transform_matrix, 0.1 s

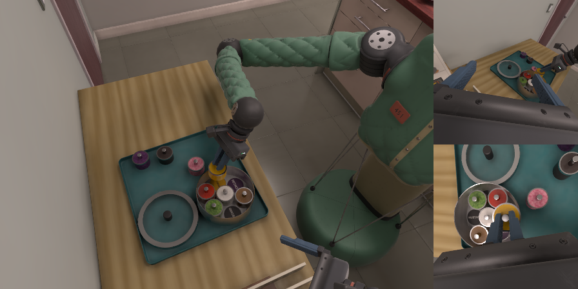R 721 -190 135, 46 4 -89, 8 -100 0, 14. L 791 176 340, 52 -79 -33, -84 -54 -3, 110. Camera 950 249 950, -26 -51 -82, -89 46 -1
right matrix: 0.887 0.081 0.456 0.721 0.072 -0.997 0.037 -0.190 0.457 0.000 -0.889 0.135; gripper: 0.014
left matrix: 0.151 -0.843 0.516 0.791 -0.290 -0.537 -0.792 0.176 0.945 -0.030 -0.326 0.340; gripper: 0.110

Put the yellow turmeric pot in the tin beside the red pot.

right matrix: 0.886 0.081 0.456 0.721 0.072 -0.997 0.037 -0.190 0.458 0.000 -0.889 0.130; gripper: 0.006
left matrix: 0.150 -0.843 0.516 0.791 -0.290 -0.537 -0.792 0.176 0.945 -0.031 -0.325 0.340
